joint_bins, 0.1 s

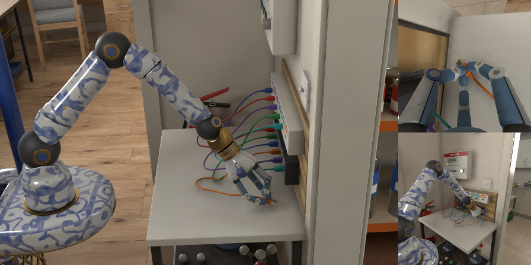R joints -23 39 -24 104 133 -8 78, 671 -31 906, 59 -27 -76, -69 32 -64, 6, tips 0 -6 144, 13 5 146, -12 5 146. Torso joints 514. Base. Camera 553 -1216 1763, -4 88 -48, 100 1 -6

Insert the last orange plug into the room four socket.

128 126 129 129 128 127 127 0 128 128 128 128 128 128 128 129 128 128 128 128 128
